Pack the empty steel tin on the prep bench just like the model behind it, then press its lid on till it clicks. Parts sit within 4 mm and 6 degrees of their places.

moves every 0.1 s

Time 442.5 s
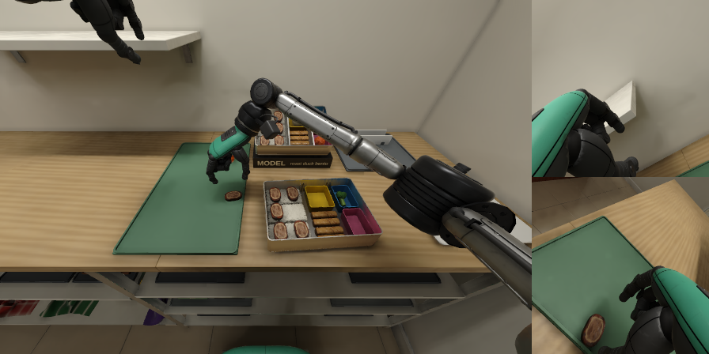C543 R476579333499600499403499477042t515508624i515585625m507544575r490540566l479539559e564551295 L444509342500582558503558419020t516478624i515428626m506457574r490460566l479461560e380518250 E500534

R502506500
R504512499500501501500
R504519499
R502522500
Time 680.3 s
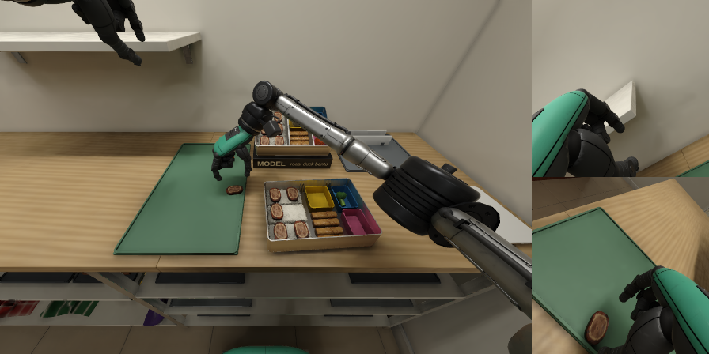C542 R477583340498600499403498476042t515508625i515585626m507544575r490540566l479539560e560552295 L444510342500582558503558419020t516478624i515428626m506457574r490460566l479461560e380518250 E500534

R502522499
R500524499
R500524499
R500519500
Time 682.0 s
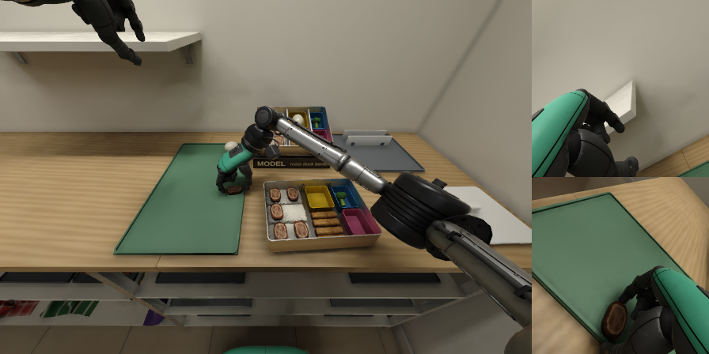C542 R477595340498600499403498476035t515513625i515582626m507544575r490540566l479539560e560558293 L444510342500582558503558419020t516478624i515428626m506457574r490460566l479461560e380518250 E500534

Rt500504500i500495500
Rt500499500
Ri501495500
Rt501501500i501498500
Ri501497500m500500498r500500499l500500499
Rr500500498
Rm500500497l500501498
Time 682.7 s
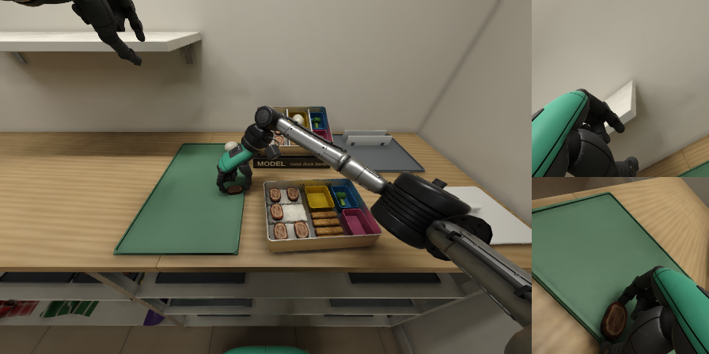C542 R477595340498600499403498476034t515513625i515580626m507544573r490540565l479539559e560558293 L444510342500582558503558419020t516478624i515428626m506457574r490460566l479461560e380518250 E500534

hold
hold
R500495500r500501499
R500488500500500499500t500502499
R500478500
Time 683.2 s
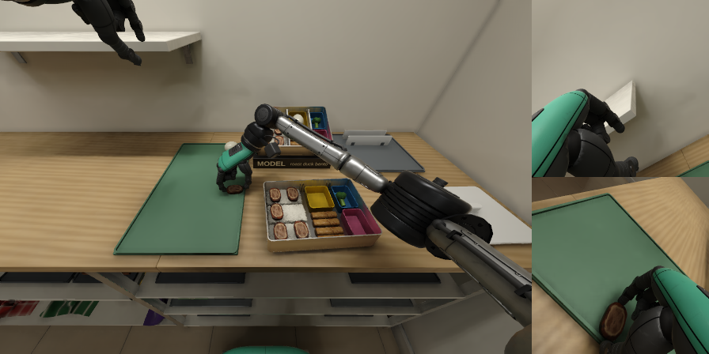C542 R477593340498600498403498476032t515515625i515579626m507544571r490541563l479540558e560557293 L444510342500582558503558419020t516478624i515428626m506457574r490460566l479461560e380518250 E500534

R500473499t500502499i500497499e501485504
R500476499t500502500i500497499
R500488500500500499500t500502500
R500497500t500502500i500498500m500500503r500499503l500499502
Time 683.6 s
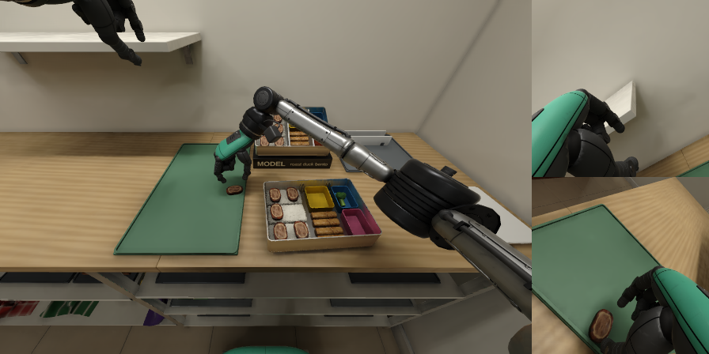C542 R477585340499600499403499476028t516517624i515575625m507544571r490541563l479540557e560553295 L444510342500581558503558419020t516478624i515428626m506457574r490460566l479461560e380518250 E500534

Rt500504500i500496500
hold
Rt500504500i500496500
Rt500503500i500497500
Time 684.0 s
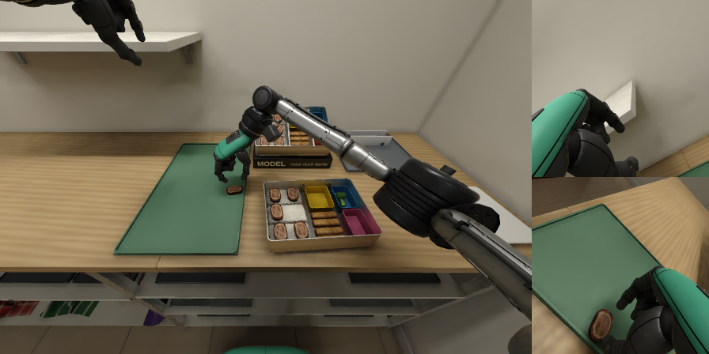C542 R477585340500600499403499476022t516521624i515571625m507544574r490540566l478539559e560553295 L444510342500582558503558419020t516478624i515428626m506457574r490460566l479461560e380518250 E500534

R500500500t499503500i499497500
Rt499503500i499497500
R500498500t500503500i500497500
R500494500t500503500i500496500
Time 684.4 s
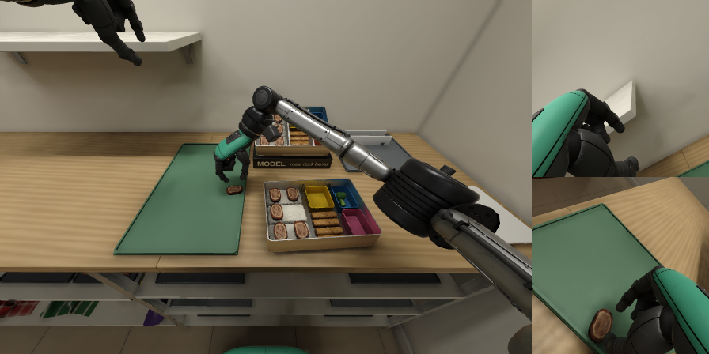C542 R477585340500600499403499476017t515524624i515568625m507544574r490540566l478539559e560552295 L444510342500582558503558419020t516478624i515428626m506457574r490460566l479461560e380518250 E500534

R500490500t500503500i500496500
R500487499t500503500
R499488499t500493500i500509500
R497493500t500487500i500516500
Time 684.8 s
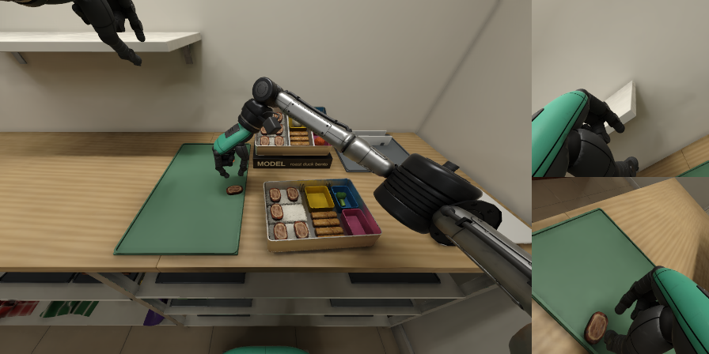C542 R477580340499600499403499476014t515526624i515566625m507544574r490540566l478539559e560551295 L444510342500582558503558419020t516478624i515428626m506457574r490460566l479461560e380518250 E500534

R496498501t500482500i500519500
hold
Rt500493500
hold
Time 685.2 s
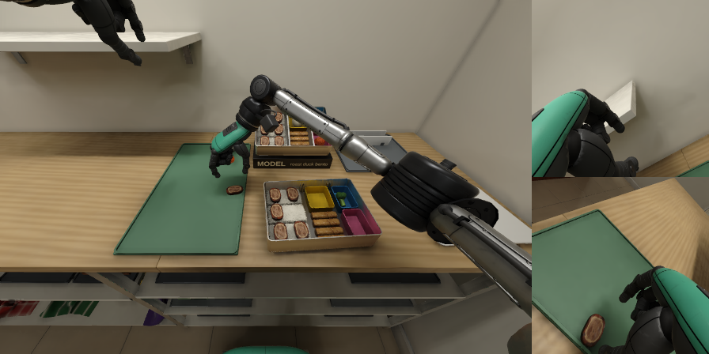C542 R476580340500600499403499476040t515509624i515584625m507544574r490540566l478539559e559550295 L444510342500582558503558419020t516478624i515428626m506457574r490460566l479461560e380518250 E500534

hold
R503506499500500501500
R504513499500500502500
R504520499
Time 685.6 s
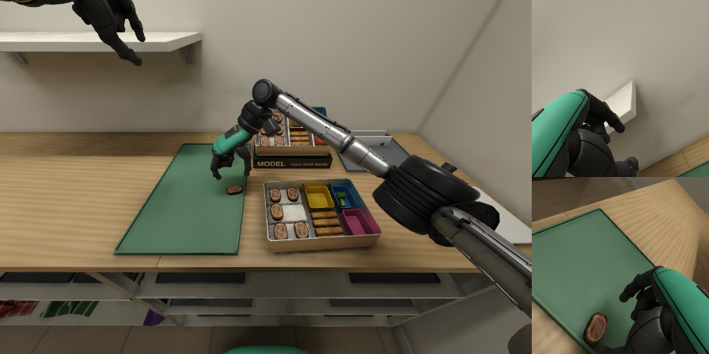C542 R477582340498600499403498476041t515508624i515585625m507544574r490540566l478539559e560552295 L444510342500582558503558419020t516478624i515428626m506457574r490460566l479461560e380518250 E500534

R502523500
R500524500
R499523500
R499519499
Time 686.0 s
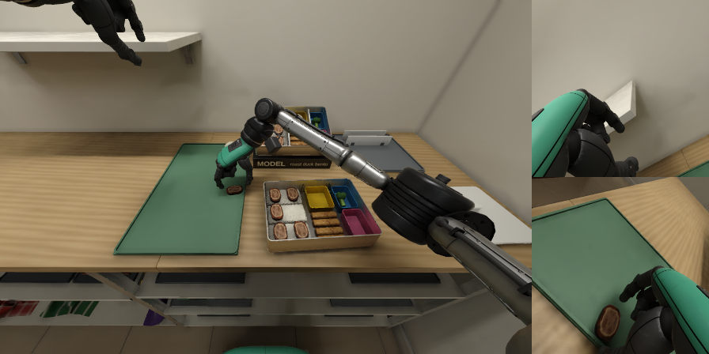C542 R477592340498600498403497476041t515508624i515585625m507544574r490540566l478539559e560557294 L444510342500582558503558419020t516478624i515428626m506457574r490460566l479461560e380518250 E500534

R500513499
R501506500
hold
hold
